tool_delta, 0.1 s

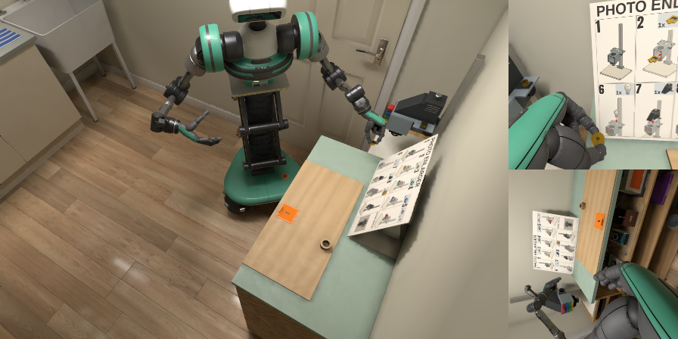R -209 961 924, 91 -16 38, 39 65 -65, 96, tips 15 -12 123, 21 106 124, 4 106 125, -13 107 122, -28 104 102. L 465 1086 927, -5 88 -48, -99 1 12, 6, tips 15 -32 124, 15 -61 126, 7 -45 63, -10 -43 56, -22 -42 51. Base. Camera 2064, -3 81 59, 100 4 0

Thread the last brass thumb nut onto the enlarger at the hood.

R500500500t500500500i500500500 L462474469503500497494t501490497i501510497m500501501r500500500l500500500 B500500500
